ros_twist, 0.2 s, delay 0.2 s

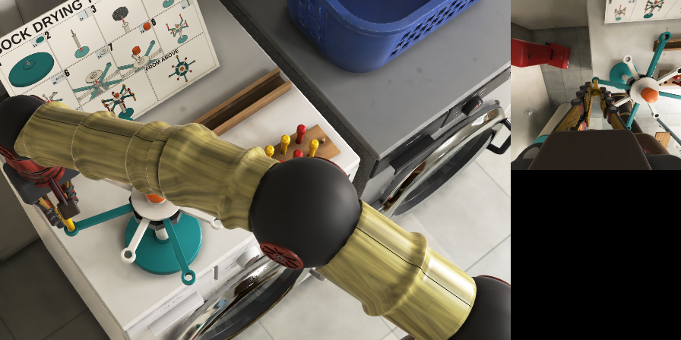R 732 136 310, 0 0 -100, -25 -97 0, 16. Base. Camera 253 343 1496, 22 -35 -91, -78 -62 5

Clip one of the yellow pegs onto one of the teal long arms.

twist: {linear: {x: 0.000, y: 0.000, z: 0.000}, angular: {x: 0.00, y: 0.00, z: 0.00}}
gripper: {position: 0.012}
cmd_vel: {linear: {x: 0.000, y: 0.000}, angular: {z: 0.00}}
